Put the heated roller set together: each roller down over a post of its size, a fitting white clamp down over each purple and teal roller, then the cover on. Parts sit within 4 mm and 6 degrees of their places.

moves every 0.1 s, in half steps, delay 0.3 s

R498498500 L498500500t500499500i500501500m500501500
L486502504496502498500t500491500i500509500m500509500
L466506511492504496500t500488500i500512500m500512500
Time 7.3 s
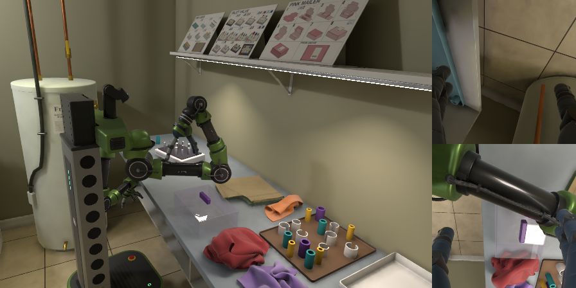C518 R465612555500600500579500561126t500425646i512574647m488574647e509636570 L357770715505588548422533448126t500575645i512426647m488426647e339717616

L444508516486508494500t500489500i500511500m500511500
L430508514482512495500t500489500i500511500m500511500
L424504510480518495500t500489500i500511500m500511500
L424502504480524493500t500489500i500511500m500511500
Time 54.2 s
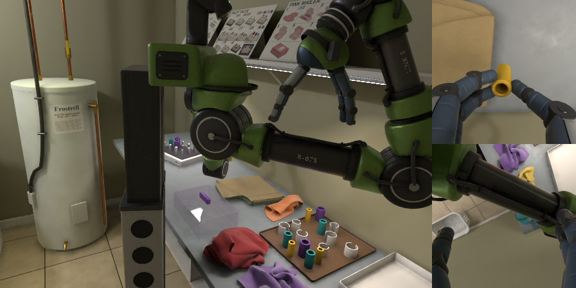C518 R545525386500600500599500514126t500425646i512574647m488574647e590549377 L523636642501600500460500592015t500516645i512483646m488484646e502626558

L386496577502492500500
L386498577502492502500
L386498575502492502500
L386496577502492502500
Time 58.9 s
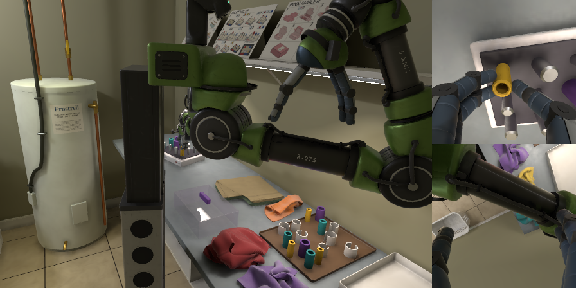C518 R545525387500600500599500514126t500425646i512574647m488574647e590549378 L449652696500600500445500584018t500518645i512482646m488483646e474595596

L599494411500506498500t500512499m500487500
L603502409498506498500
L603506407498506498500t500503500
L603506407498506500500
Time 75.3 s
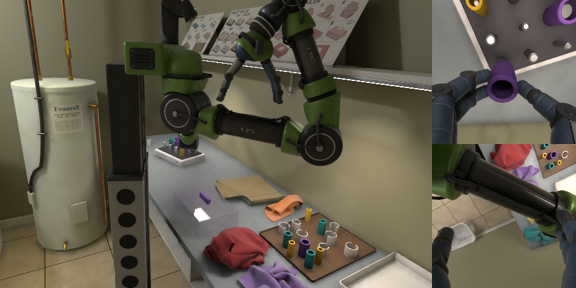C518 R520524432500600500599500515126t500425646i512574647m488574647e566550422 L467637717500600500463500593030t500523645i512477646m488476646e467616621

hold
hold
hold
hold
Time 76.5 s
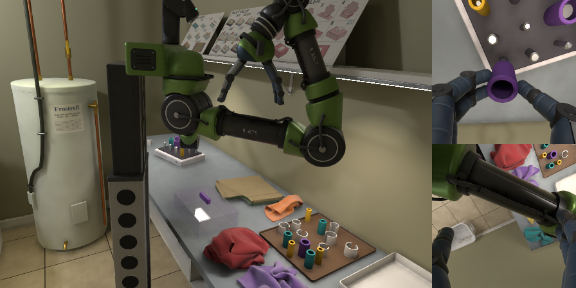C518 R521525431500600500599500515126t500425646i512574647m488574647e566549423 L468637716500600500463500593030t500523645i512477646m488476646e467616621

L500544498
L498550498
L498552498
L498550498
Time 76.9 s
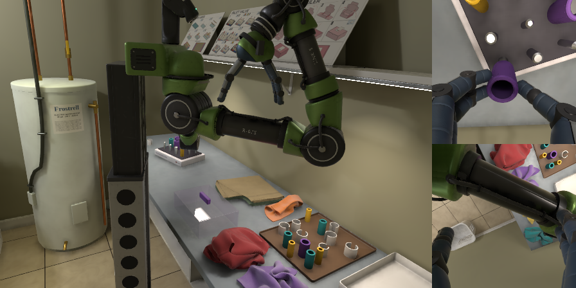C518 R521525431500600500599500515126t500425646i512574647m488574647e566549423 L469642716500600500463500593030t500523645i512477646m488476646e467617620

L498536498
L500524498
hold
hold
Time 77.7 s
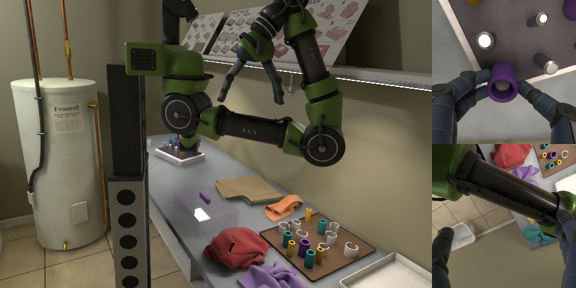C518 R521525431500600500599500515126t500425646i512574647m488574647e566549423 L469654716500600500463500593030t500524645i512477646m488477646e467619616

L498494498t500499500i500500501m500500501
L498480498t500501500i500498500m500498500
L500460496t500502500i500497500m500497500
L513438480500502500500t500503499i500497499m500497499
L531428457500506500500t500501500i500500501m500501500
L556448428500510500500t500496500i500504500m500504500
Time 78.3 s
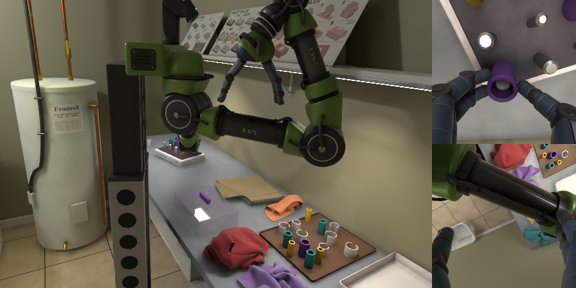C518 R521525431500600500599500515126t500425646i512574647m488574647e566549423 L469653716500600500463500593033t500525645i512475647m488475647e467619617

L571474406500514500500t500499501i500503500m500502500
L583498392498516500500t500498500i500503499m500502500
L585506387498516498500t500494499i500506499m500506499
L587508389498516498500t500498500i500501500m500501500
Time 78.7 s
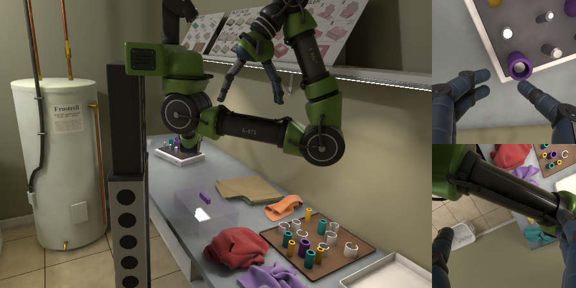C518 R521524431500600500599500515126t500425646i512574647m488574647e566549423 L475643709500600501467499594032t500525645i512475647m488476646e469620615

L585508389500516498500t500501501i500499501
L585508389498516500500
L585510389498516500500
L587510389498516500500
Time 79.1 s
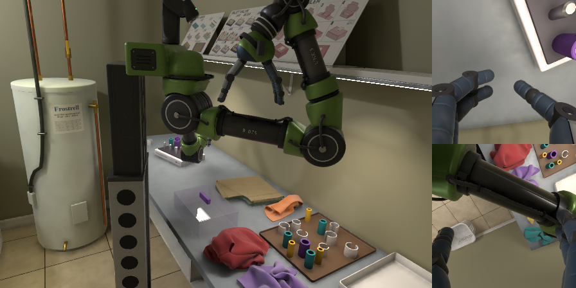C518 R521525431500600500599500515126t500425646i512574647m488574647e566549423 L490644690500600501476500597026t500522645i512479646m488478646e472627601

L587510389500514500500
L585508389498516498500
L585508389498516498500
L585508391498516498500
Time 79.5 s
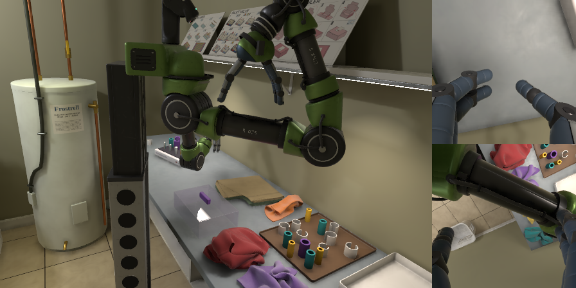C518 R521525431500600500599500515126t500425646i512574647m488574647e566549423 L506645671500600501486499599030t500524646i512477647m488477646e473631588

L585508391498516500500
L585508391498516500500
L585508391498516500500
L587508391500514498500
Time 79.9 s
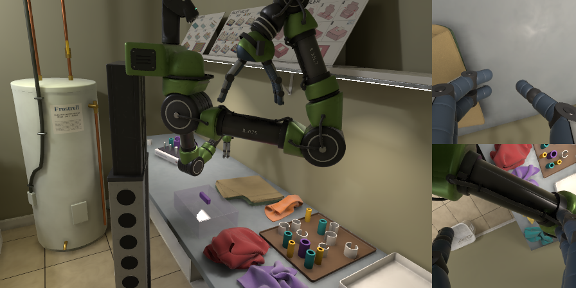C518 R521525431500600500599500515126t500425646i512574647m488574647e566549423 L521647652500600501495499600030t500524646i512477647m488477646e473633578

L587508391500514498500
L587508389498516498500
L585508391498516498500
L585508391498516500500
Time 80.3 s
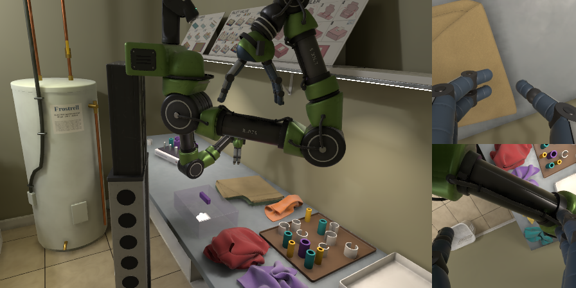C518 R521525431500600500599500515126t500425646i512574647m488574647e566549423 L536648633500600501504499600030t500524646i512477647m488477646e473634573

L585508391498516500500
L587508391498516500500
L585508391498516498500
L587508393498516498500
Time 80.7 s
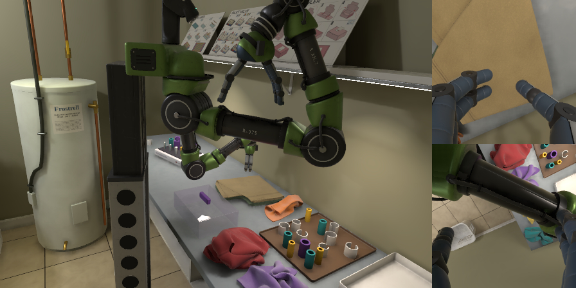C518 R521525431500600500599500515126t500425646i512574647m488574647e566549423 L551650614500600501513499599030t500524646i512477647m488477646e476633570

L585508391498516498500
L585508391498516498500
L585508391498516498500
L585508393498516498500
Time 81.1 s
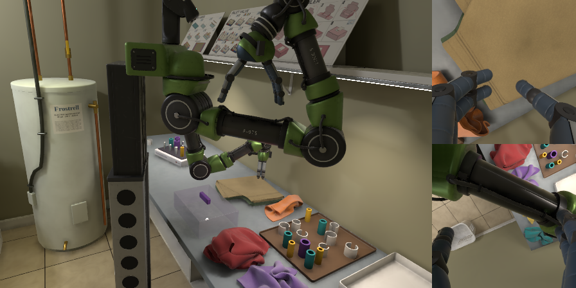C518 R521525431500600500599500515126t500425646i512574647m488574647e566549423 L567651596500600501523499597030t500524646i512477647m488477646e484632568

L585508391500516500500
L585506391500516500500
L585506391500516498500
L585508393498516498500
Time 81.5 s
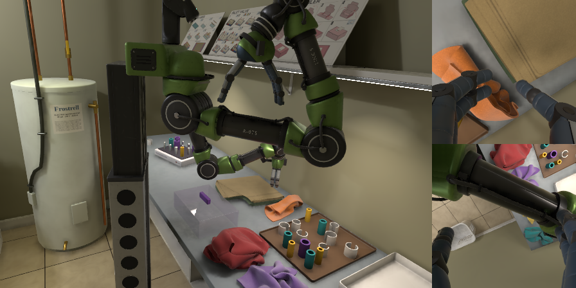C518 R521525430500600500599500515126t500425646i512574647m488574647e566549422 L582653577500600500532500595030t500524646i512477647m488477646e494629564

L585510393498514498500
L583510396498514498500
L579508400498512498500
L564506420498510498500
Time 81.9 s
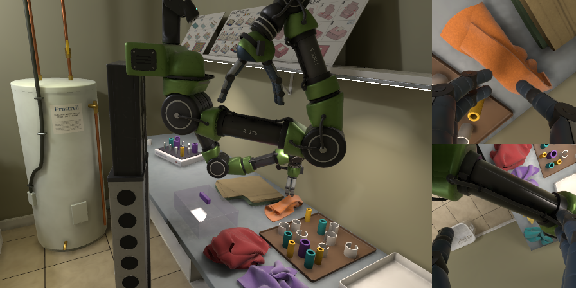C518 R521525430500600500599500515126t500425646i512574647m488574647e566549422 L597655558500600501541499591030t500524646i512477647m488477646e506623557

L544504443
L523502469
hold
hold
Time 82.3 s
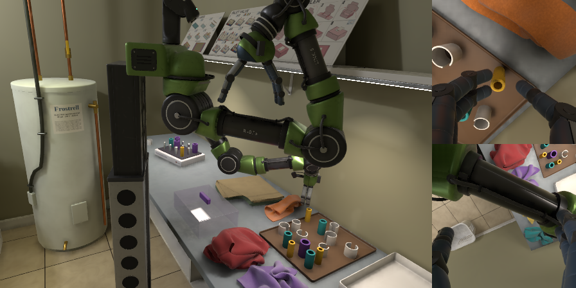C518 R521525430500600500599500515126t500425646i512574647m488574647e566549422 L611656541500600500547500588030t500524646i512477647m488477646e519614549

hold
hold
hold
hold
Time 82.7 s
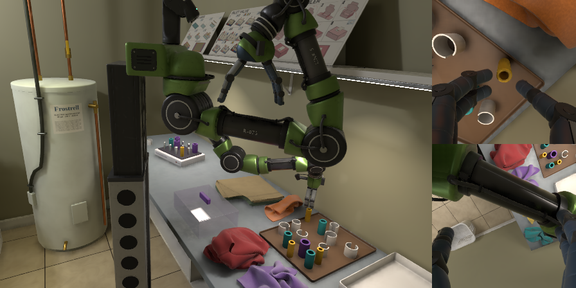C518 R521525431500600500599500515126t500425646i512574647m488574647e566549423 L613657539500600500547500588030t500524646i512477647m488477646e522611547

hold
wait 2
L496512504
L496528506500502502500
L496542506
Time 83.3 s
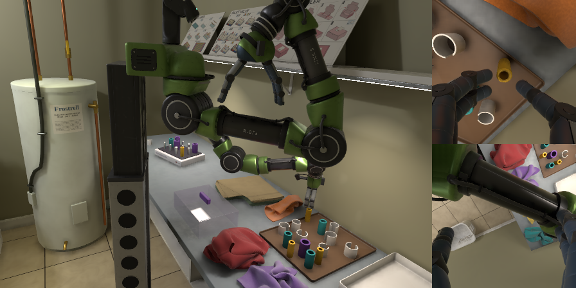C518 R521525430500600500599500515126t500425646i512574647m488574647e566549422 L613657539501600500547500588030t500524646i512477647m488477646e522612547

L498544504
L498532502
L498520502t500495500i500505500m500503501
Li500506500m500504501
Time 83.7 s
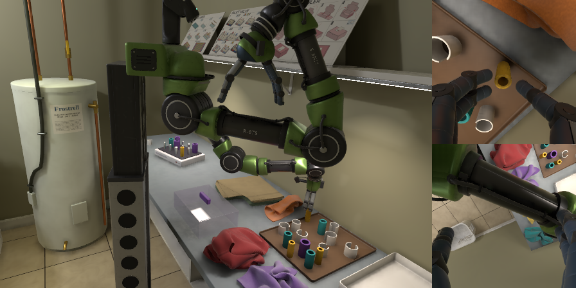C518 R521525430500600500599500515126t500425646i512574647m488574647e566549422 L613662539499600500548500588030t500524646i512477647m488477646e521612547

L498504502t500494500i500506500m500505500
L498500502t500495500i500505500m500506500
Lt500497499i500503499m500503499
Lt500494498i500505498m500505498
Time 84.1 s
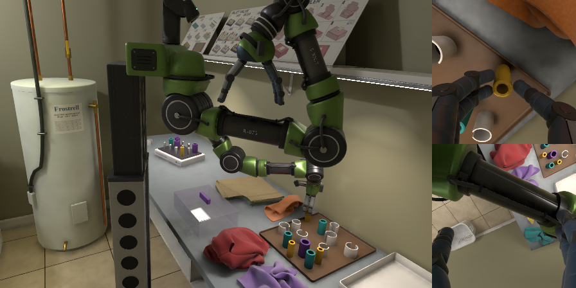C518 R521525430500600500599500515126t500425646i512574647m488574647e566549422 L613666539499600500548500588022t500520646i512481647m488480647e521612548

Lt500491496i500507497m500507497
hold
L496496502m500507498
L496482502
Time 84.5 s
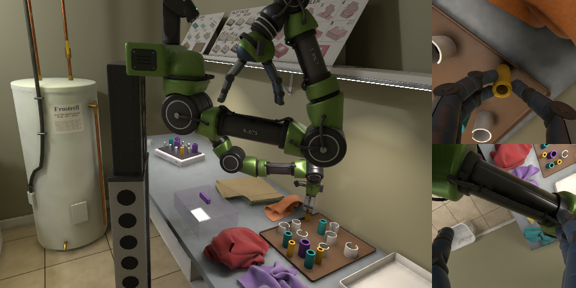C518 R521525430500600500599500515126t500425646i512574647m488574647e566549422 L613666539499600500548500588016t500517645i512485646m488483646e521612548

L494460504
L488428512m500508497
L477404523500498500500
L457396541500496500500
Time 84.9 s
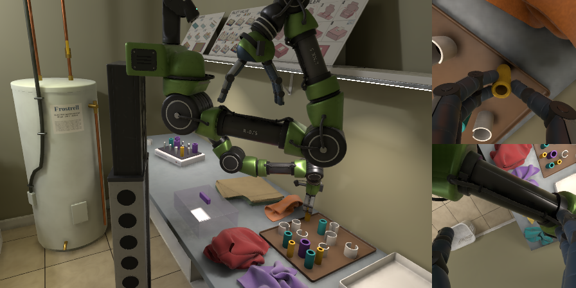C518 R521525430500600500599500515126t500425646i512574647m488574647e566549422 L613664539500600500548500588015t500516645i512485646m488483646e521612548

L440402558500494500500
L424418574500488500500
L412438585500482502500
L405458593500478502500
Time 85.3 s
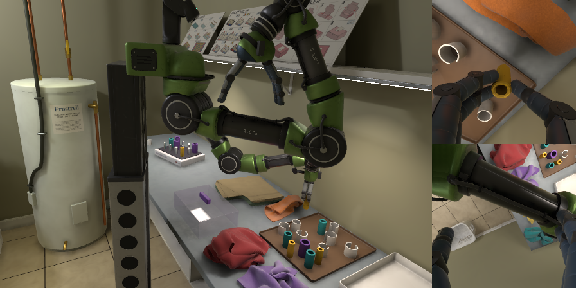C518 R521525430500600500599500515126t500425646i512574647m488574647e566549422 L609649544500600500547500588014t500516645i512485646m488483646e519614549

L403472595502478502500
L401484597502480502500
L401492597500480502500
L399496599500480502500
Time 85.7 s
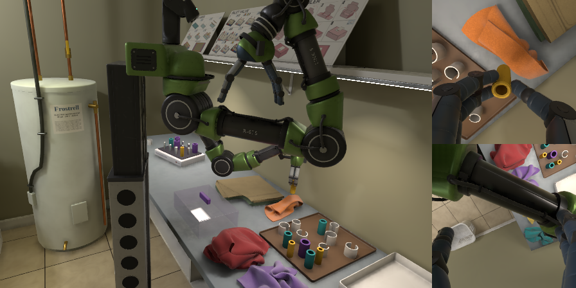C518 R521525430500600500599500515126t500425646i512574647m488574647e566549422 L594638558501600500538500593014t500516645i512485646m488483646e512620555

L399496599500480502500
L399496599502480502500
L401496597500480502500
L401496597500480502500
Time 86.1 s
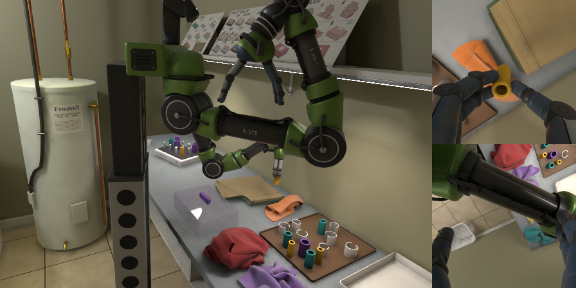C518 R521525430500600500599500515126t500425646i512574647m488574647e566549422 L577637574501600500527500596014t500516645i512485646m488483646e501626561

L401496597500478502500
L399494597502476502500
L399494599502474500500
L401494597502474500500
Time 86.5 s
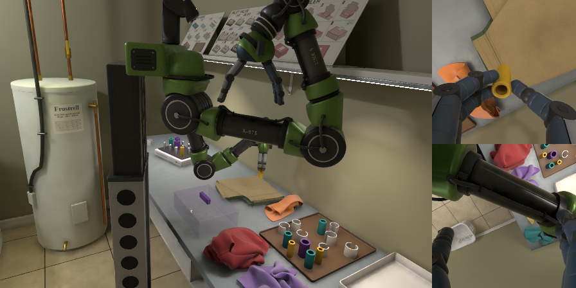C518 R521525431500600500599500515126t500425646i512574647m488574647e566549422 L560636591500600499515501599014t500516645i512485646m488483646e489631566

L401494597502472500500
L401494597502470502500
L401494597500468502500
L401494597500468502500
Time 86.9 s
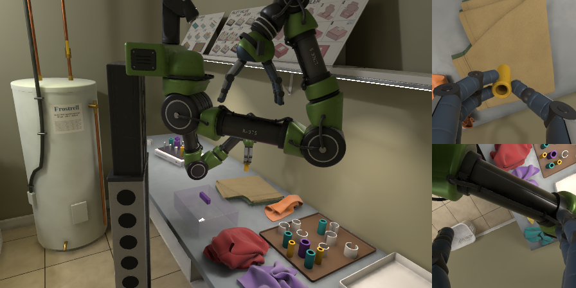C518 R521525431500600500599500515126t500425646i512574647m488574647e566549422 L543635607501600500500500600014t500516645i512485646m488483646e479633569

L401494597502468502500
L401494597502470502500
L401494597502470502500
L401494597502468500500
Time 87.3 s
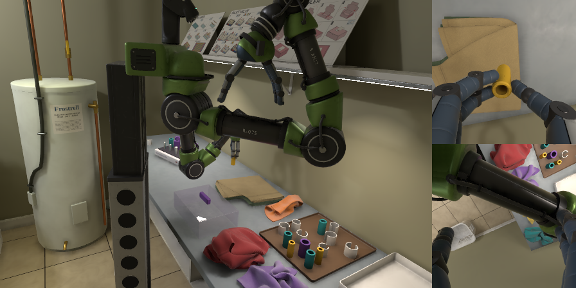C518 R521525431500600500599500515126t500425646i512574647m488574647e566549422 L526634624500600499481501598014t500516645i512485646m488483646e474634571

L399494597502468500500
L399494597502470500500
L399494597502472502500
L399494597502474502500
